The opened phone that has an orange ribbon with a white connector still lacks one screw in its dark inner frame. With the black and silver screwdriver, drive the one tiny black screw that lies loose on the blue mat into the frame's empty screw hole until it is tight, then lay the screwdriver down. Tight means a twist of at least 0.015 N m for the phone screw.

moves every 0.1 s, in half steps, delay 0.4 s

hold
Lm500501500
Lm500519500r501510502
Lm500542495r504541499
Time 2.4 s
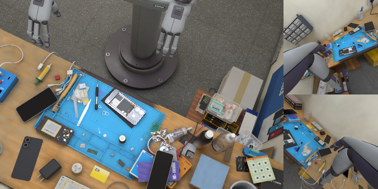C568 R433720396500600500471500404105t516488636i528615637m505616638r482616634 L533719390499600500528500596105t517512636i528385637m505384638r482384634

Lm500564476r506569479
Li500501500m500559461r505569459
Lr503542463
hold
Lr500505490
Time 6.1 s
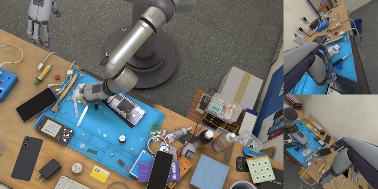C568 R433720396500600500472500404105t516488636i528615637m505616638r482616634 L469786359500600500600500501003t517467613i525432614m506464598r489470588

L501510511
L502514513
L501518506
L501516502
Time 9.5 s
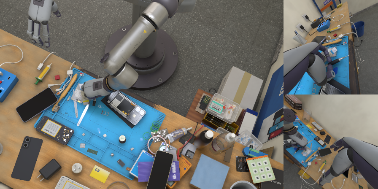C568 R433720396500600500472500404105t516488636i528615637m506616638r482616634 L468786365499600508599500510000t517461614i524440614m506469581r489473571

L500514504521496506500
L499506503513498503500
hold
hold
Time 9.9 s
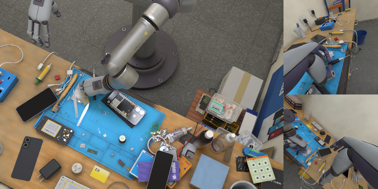C568 R433720396500600500472500404105t516488636i528615637m506616638r482616634 L466787371493596529597500523000t517461614i524440614m506468579r489473571

hold
Lt501496496i500505497m500500501r500499500
Lt501492494i499508495
L500494500
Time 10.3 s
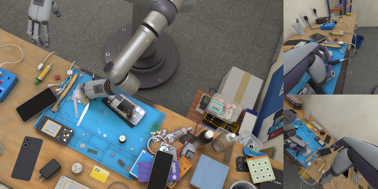C568 R433720396500600500472500404105t516488636i528615637m505616638r482616634 L465788372491592538597500525000t517461614i524440613m506468579r489473571

L500488500t501491494
L500482496493502499500m500500499
L500478491487502497500t502491493
L500472487480502496500
L500472482475502494500
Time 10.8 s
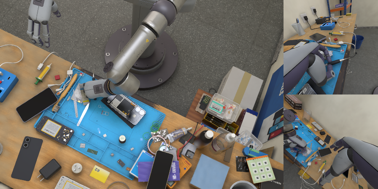C568 R433720396500600500472500404105t516488636i528615637m505616638r482616634 L466788372491592538597500525000t517461614i524440613m506468579r489472571

L500468478471504494500
L501468475466506494500
L501468475466506494500
L499470476466506494500
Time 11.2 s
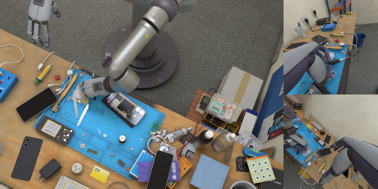C568 R433720396500600500472500404105t516488636i528615637m506616638r482616634 L466784370492595530597500524000t517460614i524440613m505468579r489472571

L501474475466506494500
L499474476464508495500
L501476475464510495500
L500478473465510497500
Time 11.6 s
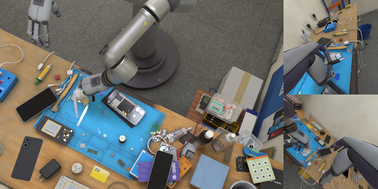C568 R433720396500600500472500404105t516488636i528615637m505616638r482616634 L466777364497600507598501520000t517460614i524440613m505468578r489472571

L500480473465510497500
L500480473465512497500
L500484473465514497500
L501486470466514499500
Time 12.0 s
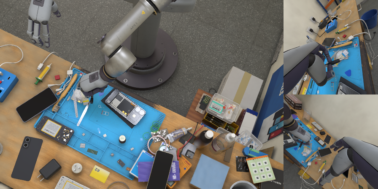C568 R433720396500600500472500404105t516488636i528615637m505616638r482616634 L466771357500598481599502514000t517460614i524440613m505468578r489472571

L499490471466514499500
L501490470464514500500t501491492i499507497
L501494470465514502500
L502496468466516503500
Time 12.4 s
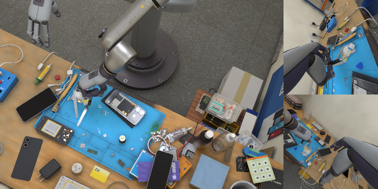C568 R433720396500600500472500404105t516488636i528615637m505616638r482616634 L466767350499590456600503504000t517460614i524440613m506468578r489472571

L501502466466516503500
L501504466464518504500
L501508466465518506500
L501512466466518508500
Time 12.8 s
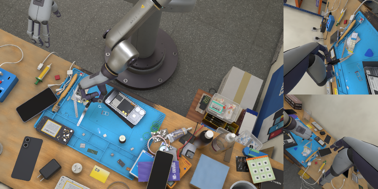C568 R433720396500600500472500404105t516488636i528615637m505616638r482616634 L466764343494576435600502493000t517460614i524440613m505468578r489472571

L500516469467516510500
L501516470470514511500
L501516475476512510500
L502516481483508506500
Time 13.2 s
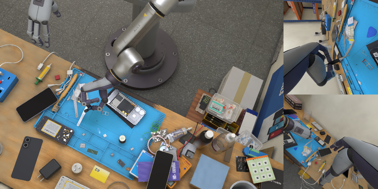C568 R433720396500600500472500404105t516488636i528615637m505616638r482616634 L466763336484559421598502481000t518460614i524440613m505468578r489472571

L500510491491504504500
hold
hold
hold
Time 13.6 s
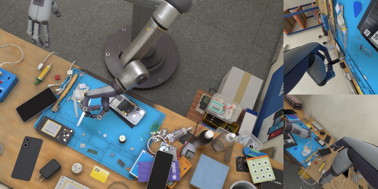C568 R433720396500600500472500404105t516488636i528615637m505616638r482616634 L465766328470536412595503469000t518460614i524440613m505468578r489472571

hold
hold
hold
hold
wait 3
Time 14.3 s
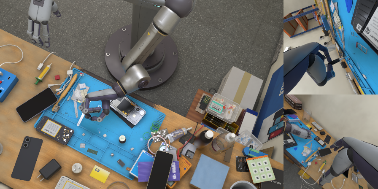C568 R433720396500600500472500404105t516488636i528615637m506616638r482616634 L465767327468532411594503467000t518460614i524440613m505468578r489472571

hold
hold
hold
Lt501490492i500506498
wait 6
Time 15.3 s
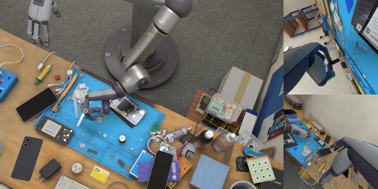C568 R433720396500600500472500404105t516488636i528615637m505616638r482616634 L465767327468532411594503467000t518460614i524440614m506468578r489472571

hold
Li499508496
hold
hold
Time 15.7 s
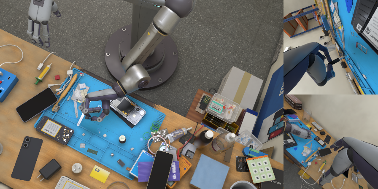C568 R433720396500600500472500404105t516488636i528615637m506616638r482616634 L465767327468532411594503467000t518460614i524440615m506468578r489472571

hold
hold
hold
hold
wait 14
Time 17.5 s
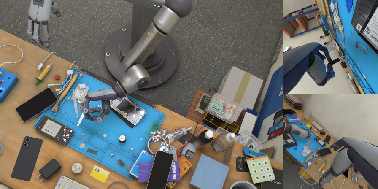C568 R433720396500600500472500404105t516488636i528615637m505616638r482616634 L465767327468532411594503467000t518460614i524440615m505468578r489472571

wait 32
L505504497
L510506497
L508510498
L504508498
L502506499
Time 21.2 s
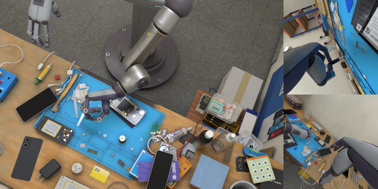C568 R433720396500600500472500404105t516488636i528615637m505616638r482616634 L465767327468532411594503467000t518460614i524440615m505468578r489472571

L500504500
hold
hold
hold
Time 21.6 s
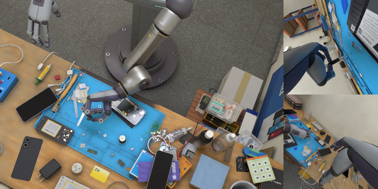C568 R433720396500600500472500404105t516488636i528615637m505616638r482616634 L467769326468532411594503467000t518460614i524440615m505468578r489472571

hold
hold
hold
hold
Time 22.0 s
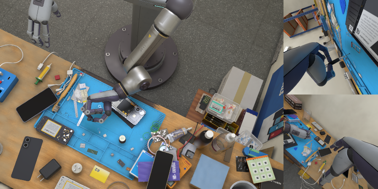C568 R433720396500600500472500404105t516488636i528615637m505616638r482616634 L467770326468532411594503467000t518460614i524440615m505468578r489472571

hold
hold
hold
hold
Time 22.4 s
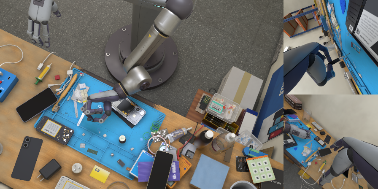C568 R433720396500600500472500404105t516488636i528615637m506616638r482616634 L467770326468532411594503467000t518460614i524440615m506468578r489472571

hold
hold
hold
hold
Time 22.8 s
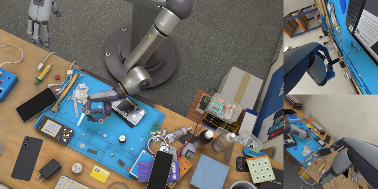C568 R433720396500600500472500404105t516488636i528615637m505616638r482616634 L467770326468532411594503467000t518460614i524440615m506468578r489472571

hold
hold
hold
hold
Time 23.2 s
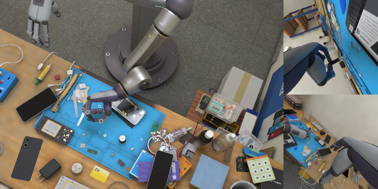C568 R433720396500600500472500404105t516488636i528615637m506616638r482616634 L467770326468532411594503467000t518460614i524440615m505468578r489472571

hold
hold
hold
Lt500491492i500508495
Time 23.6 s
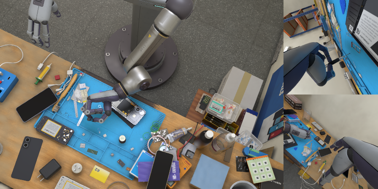C568 R433720396500600500472500404105t516488636i528615637m505616638r482616634 L467770326468532411594503467000t518460614i524440615m506468578r489472571

hold
hold
hold
hold
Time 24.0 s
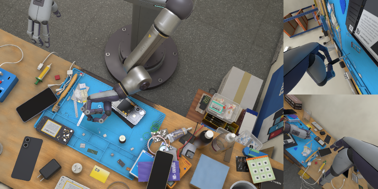C568 R433720396500600500472500404105t516488636i528615637m505616638r482616634 L467770326468532411594503467000t518460614i524440615m506468578r489472571

hold
hold
L507494501499494498500
L518488505496486497500
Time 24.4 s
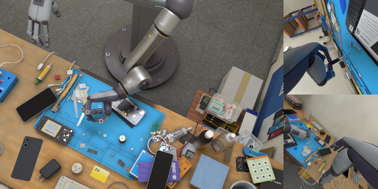C568 R433720396500600500472500404105t516488636i528615637m505616638r482616634 L467770326468532411594503467000t518460613i524440614m505468578r489472571

L529482510496478495500
L537482513495470494500
L541482515495466494500
L546486516495464494500
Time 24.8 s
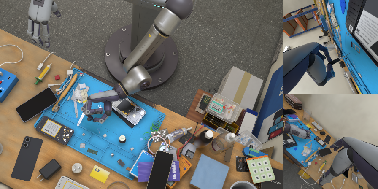C568 R433720396500600500472500404105t516488636i528615637m505616638r482616634 L468769326469532410595503469000t518460613i524440614m505468578r489472571

L547488515493464495500
L546492516491464495500
L546494517489464496500
L546496517489464496500
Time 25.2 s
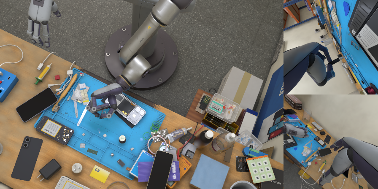C568 R433720396500600500472500404105t516488636i528615637m506616638r482616634 L476765329489529405599498488000t518460613i524440614m505468578r489472571

L546498517488464499500
L546500517488464499500
L546502517487464500500
L545504518487464502500
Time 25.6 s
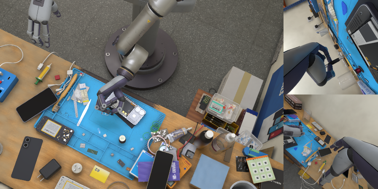C568 R433720396500600500472500404105t516488636i528615637m506616638r482616634 L487763332515523404599496514000t518460613i524440614m506468578r489472571

L543508519487466504500
L542510517487468504500
L534512515488474503500
L521510510492482502500
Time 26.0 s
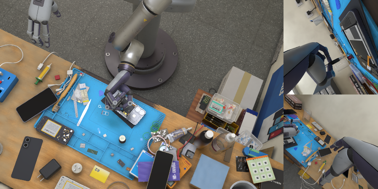C568 R433720396500600500472500404105t516488636i528615637m505616638r482616634 L497763336536516408593497536000t518460613i524440614m506468578r489472571

L511506504
hold
hold
hold
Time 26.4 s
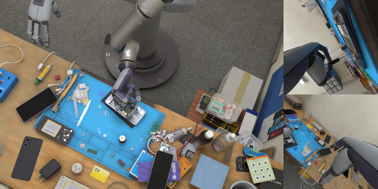C568 R433720396500600500472500404105t516488636i528615637m506616638r482616634 L508764340558508419581505558000t518460613i524440614m506468578r489472571

L501502502
L499502503
L499502503
hold
L500502500
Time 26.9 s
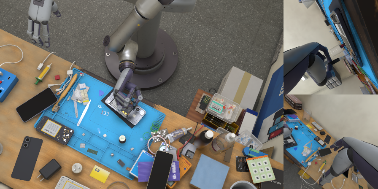C568 R433720396500600500472500404105t516488636i528615637m505616638r482616634 L509765341561507421579506561000t518460613i524440614m505468578r489472571

hold
hold
hold
hold
L502498499
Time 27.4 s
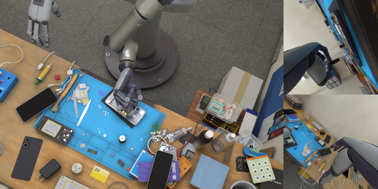C568 R433720396500600500472500404105t516488636i528615637m506616638r482616634 L509765341561507421579506561000t518460613i524440614m506468578r489472571

hold
L500500500
L500502500
hold
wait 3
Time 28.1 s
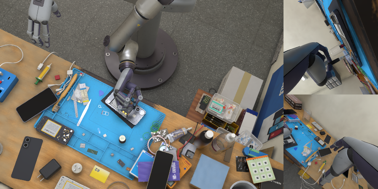C568 R433720396500600500472500404105t516488636i528615637m505616638r482616634 L509765341561507421579506561000t518460613i524440614m505468578r489472571

L498502501
hold
L500502500
L500502500
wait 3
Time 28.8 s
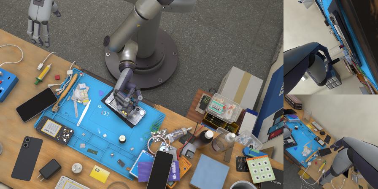C568 R433720396500600500472500404105t516488636i528615637m505616638r482616634 L509766341561507421579506561000t518460613i524440614m505468578r489472571

hold
L500502500
hold
L500504500
L500506500
hold
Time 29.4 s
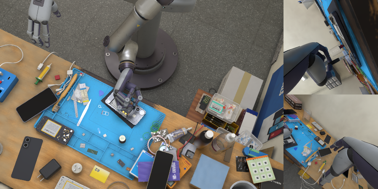C568 R433720396500600500472500404105t516488636i528615637m505616638r482616634 L509766341561507421579506561000t518460613i524440614m505468578r489472571

L501504502
hold
hold
hold
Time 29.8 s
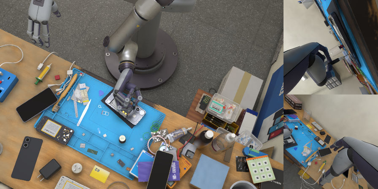C568 R433720396500600500472500404105t516488636i528615637m506616638r482616634 L509767341561507421579506561000t517460613i524440614m506468578r489472571

L500504500500510500500
L500504500500522500500
L503504501500530500500
L503504501500534500500
L503504501500538500500
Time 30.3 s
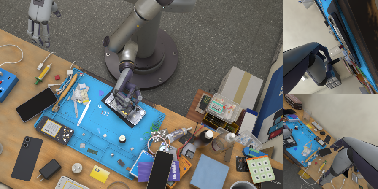C568 R433720396500600500472500404105t516488636i528615637m505616638r482616634 L509767341560507421579506561000t517460613i524440614m506468578r489472571

L501504502500538500500
L502504504500538500500
L502504504502536499500
L503504501502534499500
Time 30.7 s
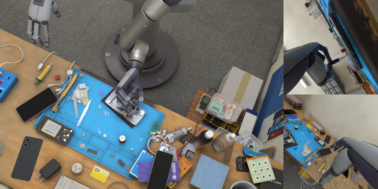C568 R433720396500600500472500404105t516488636i528615637m505616638r482616634 L508766341541507409591506542000t517460613i524440614m505468578r489472571

L501504502500528500500
L501504502500516500500
hold
hold
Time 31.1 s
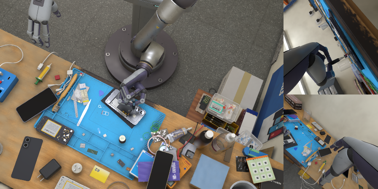C568 R433720396500600500472500404105t516488636i528615637m506616638r482616634 L508766341519507402598506519000t517460613i524440614m506468578r489472571

L502504499500512500500
L502504499500524500500
L503504501500532500500
L501504502500536500500
